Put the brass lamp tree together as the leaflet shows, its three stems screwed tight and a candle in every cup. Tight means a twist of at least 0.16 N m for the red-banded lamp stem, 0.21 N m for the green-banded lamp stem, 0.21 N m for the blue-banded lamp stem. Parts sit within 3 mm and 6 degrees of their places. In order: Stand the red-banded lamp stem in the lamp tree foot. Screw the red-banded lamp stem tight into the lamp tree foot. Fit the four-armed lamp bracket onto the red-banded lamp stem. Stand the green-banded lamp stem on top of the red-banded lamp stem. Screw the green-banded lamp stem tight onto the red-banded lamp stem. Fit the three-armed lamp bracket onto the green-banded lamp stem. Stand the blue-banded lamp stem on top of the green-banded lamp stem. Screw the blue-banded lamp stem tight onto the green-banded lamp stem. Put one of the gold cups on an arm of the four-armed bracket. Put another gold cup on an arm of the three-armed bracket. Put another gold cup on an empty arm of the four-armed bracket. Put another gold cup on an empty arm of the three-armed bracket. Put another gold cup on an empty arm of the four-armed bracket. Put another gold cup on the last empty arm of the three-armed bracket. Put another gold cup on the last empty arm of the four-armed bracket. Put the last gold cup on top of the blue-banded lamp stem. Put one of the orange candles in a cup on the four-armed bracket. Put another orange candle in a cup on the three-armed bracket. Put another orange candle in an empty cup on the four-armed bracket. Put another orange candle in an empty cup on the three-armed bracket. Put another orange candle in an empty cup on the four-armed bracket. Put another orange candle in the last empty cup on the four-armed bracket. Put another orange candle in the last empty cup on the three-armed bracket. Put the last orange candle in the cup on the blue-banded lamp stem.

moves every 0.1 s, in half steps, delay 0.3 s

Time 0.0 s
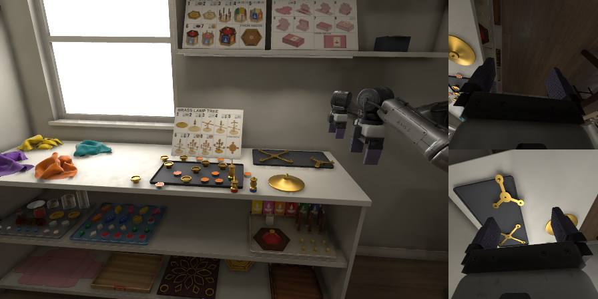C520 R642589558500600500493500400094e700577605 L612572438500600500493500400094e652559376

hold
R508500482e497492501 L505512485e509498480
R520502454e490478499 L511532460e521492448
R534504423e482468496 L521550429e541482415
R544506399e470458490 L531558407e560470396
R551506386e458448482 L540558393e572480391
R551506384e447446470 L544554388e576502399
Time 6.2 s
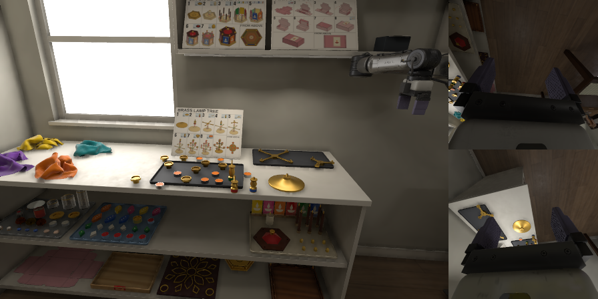C520 R674543487500600500487500401094e664506568 L635552372500600500487500401094e701508324

B502500489
B502501492
hold
L501500498
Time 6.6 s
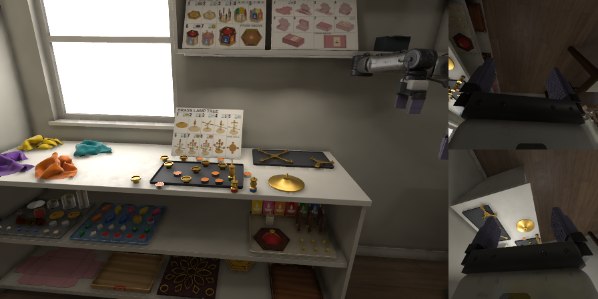C520 R674543491500600500483500401094e666506571 L630552378500600500483500401094e694507326

hold
hold
hold
hold
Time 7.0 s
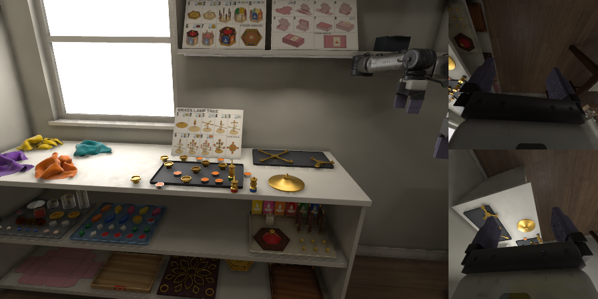C520 R674543491500600500482500402094e667506572 L629552378500600500483500401094e692507326

hold
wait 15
Re499516496
Re499542491
Re499562489
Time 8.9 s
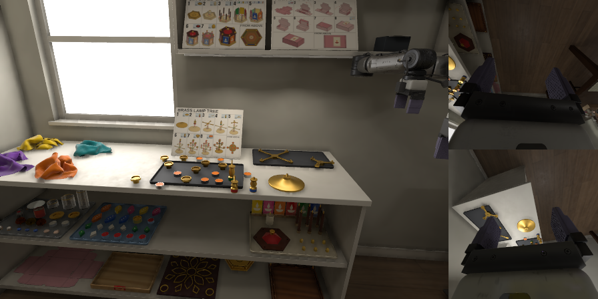C520 R674543491500600500482500402094e667506572 L629552378500600500483500401094e692507326

Re501570485
Re502570482
Re503566478
Re503544484
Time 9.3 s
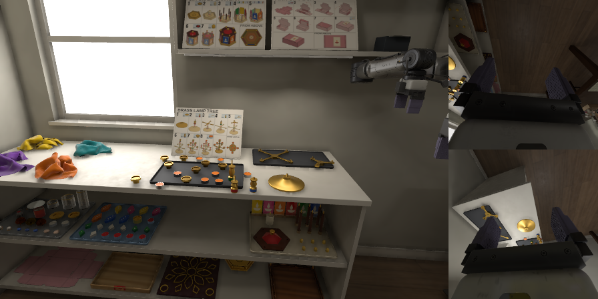C520 R674543491500600500482500402094e667518570 L629552378500600500483500401094e692507326

hold
hold
hold
B500500499
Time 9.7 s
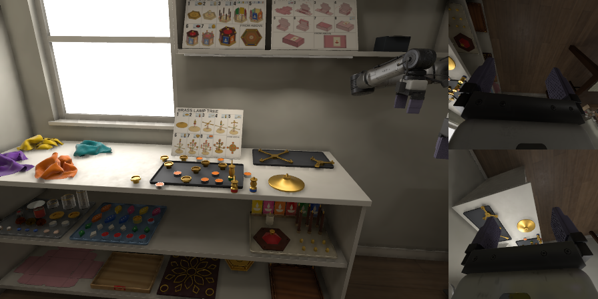C520 R674543491500600500482500402094e667527567 L629552378500600500483500401094e692507326

B501500495
B503500487
B506500477
B508501468
B509502461
